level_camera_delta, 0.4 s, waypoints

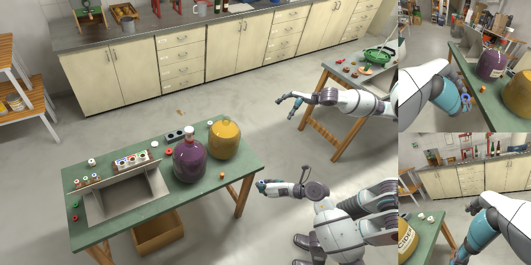R 519 971 1092, -63 76 -16, -25 -1 97, 119, tips 21 -14 152, 30 130 154, 6 130 155. L 317 1019 611, -25 70 67, 94 0 35, 10, tips 21 -37 153, 23 -80 155, 9 -54 83. Base. Camera 1185, 1 74 68, 100 -1 0

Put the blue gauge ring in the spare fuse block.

R501500500500500500500t500500500i500500500m500500500 L500500500500500500490t500496499i500504499m500500500 B497471522
